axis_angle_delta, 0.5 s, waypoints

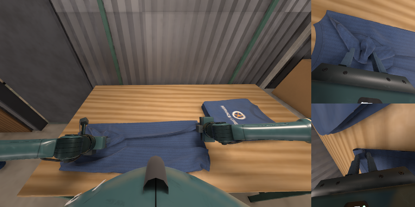R 453 -238 834, 64 1 -77, -77 0 -64, 22. L 369 262 842, 54 1 -84, 2 -100 -1, 50. Base. Head 0 43. Camera 112 0 1329, 73 0 -68, 0 -100 0

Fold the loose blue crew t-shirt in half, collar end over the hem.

right position: -3.7 0.0 0.2; rotation: -0.06 0.99 0.08 12.5; gripper: 3.1
left position: -2.2 -0.1 0.4; rotation: 0.00 1.00 -0.01 7.6
base: 0.0 0.0 0.0
